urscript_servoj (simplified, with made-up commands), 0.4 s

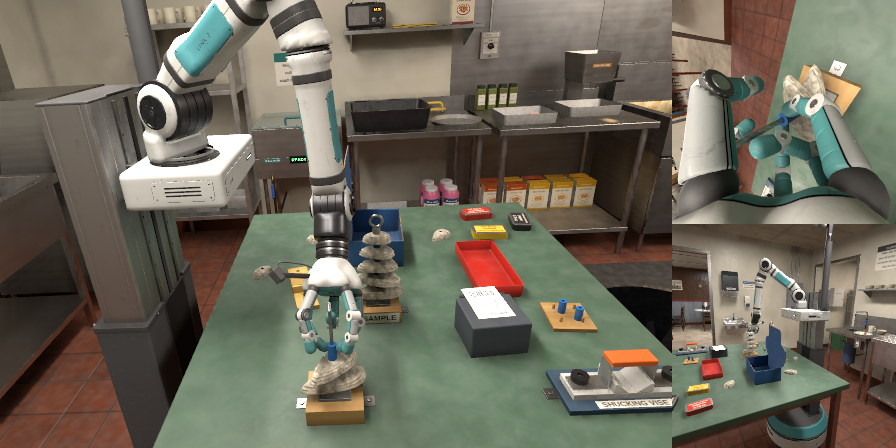R joints 26 44 130 -106 38 27, 371 -315 131, -3 -64 -76, 62 59 -52, 40, tips 0 -49 146, 11 -6 143, -12 -17 93, -10 10 143, -47 -15 147. Torso joints 888. Base. Camera 420 -933 633, -4 91 -41, 100 2 -5
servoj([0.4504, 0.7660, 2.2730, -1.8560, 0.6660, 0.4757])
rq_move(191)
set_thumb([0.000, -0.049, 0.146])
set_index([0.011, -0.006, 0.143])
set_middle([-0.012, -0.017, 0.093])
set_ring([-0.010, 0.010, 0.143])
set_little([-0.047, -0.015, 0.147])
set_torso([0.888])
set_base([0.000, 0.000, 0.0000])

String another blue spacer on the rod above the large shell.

servoj([0.4505, 0.7656, 2.2731, -1.8553, 0.6655, 0.4743])
rq_move(184)
set_thumb([0.000, -0.049, 0.147])
set_index([0.017, -0.008, 0.143])
set_middle([-0.012, -0.016, 0.093])
set_ring([-0.014, 0.015, 0.143])
set_little([-0.047, -0.016, 0.147])
